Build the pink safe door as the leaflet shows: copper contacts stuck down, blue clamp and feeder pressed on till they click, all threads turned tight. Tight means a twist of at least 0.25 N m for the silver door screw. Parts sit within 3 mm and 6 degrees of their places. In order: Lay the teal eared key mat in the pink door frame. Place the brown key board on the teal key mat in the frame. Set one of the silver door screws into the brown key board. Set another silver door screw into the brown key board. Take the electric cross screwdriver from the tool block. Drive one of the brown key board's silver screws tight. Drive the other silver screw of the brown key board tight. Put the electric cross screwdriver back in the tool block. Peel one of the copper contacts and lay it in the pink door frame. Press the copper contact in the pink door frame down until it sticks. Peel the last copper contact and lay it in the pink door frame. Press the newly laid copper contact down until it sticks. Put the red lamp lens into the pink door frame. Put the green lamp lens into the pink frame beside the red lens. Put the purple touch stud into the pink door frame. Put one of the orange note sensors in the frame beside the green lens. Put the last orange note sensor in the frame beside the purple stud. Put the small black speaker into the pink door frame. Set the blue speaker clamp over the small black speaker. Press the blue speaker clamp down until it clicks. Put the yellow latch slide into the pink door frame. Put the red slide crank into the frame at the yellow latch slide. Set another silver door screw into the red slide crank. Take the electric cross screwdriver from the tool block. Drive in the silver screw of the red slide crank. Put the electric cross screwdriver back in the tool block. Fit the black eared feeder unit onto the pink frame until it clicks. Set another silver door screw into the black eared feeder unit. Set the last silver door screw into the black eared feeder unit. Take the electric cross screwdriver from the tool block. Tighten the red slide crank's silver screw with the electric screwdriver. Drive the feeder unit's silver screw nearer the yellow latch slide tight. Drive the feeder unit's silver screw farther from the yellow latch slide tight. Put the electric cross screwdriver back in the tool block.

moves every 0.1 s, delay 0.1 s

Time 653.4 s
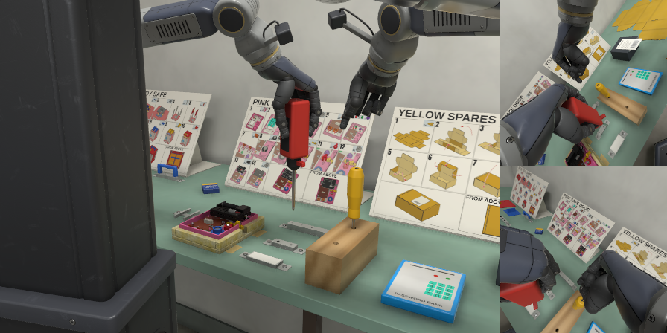C516 R539543459462592510526500597000t521544581i518548625m506544575r490540566l478539560e595500359 L517544452500600499408500461035t516478624i522428626m505428626r488429621l472415610e421503467

R456520516502504508500 L469506523500518500500
R461531514503504508500 L469507524500518500500
R467538512503504507500 L470506523500519500500
R472543510503503507500e476542504 L470506522500519500500
R474545509503503507500e474539500 L470506523500519500500
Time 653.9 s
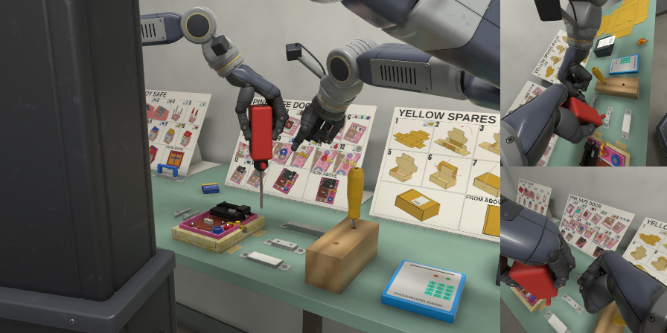C516 R521560466451586516531500595000t521544581i518548625m506544575r490540566l478539560e586522369 L503548464500600499400500491035t516478624i522428626m505428626r488429621l472415610e399504463

R475546509503504507500e470539497 L470506523500519501500
R475546509503504507500 L470507523500518501500
R476546509503503507500 L470508522500518500500
R476544508502503506500 L476511517500515500500
R478542507502503506500 L487516509500509500500e499506497
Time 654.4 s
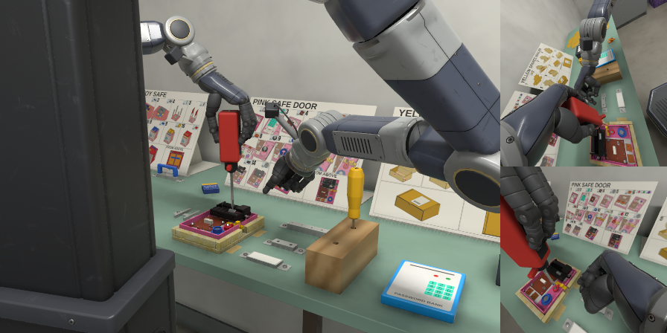C516 R506587473440577524537500593000t521544581i518548625m506544575r490540566l478539560e568541368 L487555477499600498403500525035t516478624i522428626m505428626r488429621l472415610e392507459

R483535506502502504500 L496516503
R489526504501502502500 L499510500
R494519502501501501500 L500504498t502458482i498526491m500515495r501505499l500501500
R497514502
R497512502 L500499499
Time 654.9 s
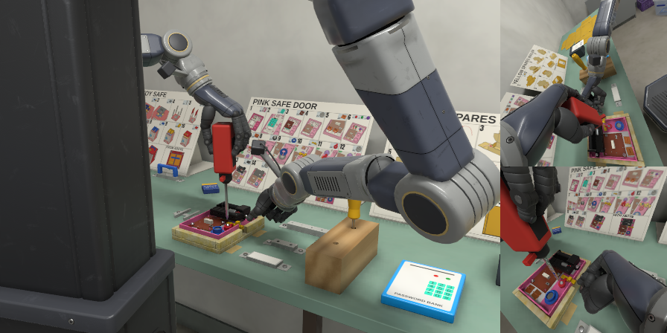C516 R501600475438574526539500592000t521544581i518548625m506544575r490540566l478539560e557548368 L486559478499600498403499526035t516478624i520428626m504428626r488429622l472416610e392509458

R497512501
R497510501
R498506500
R499503499
hold
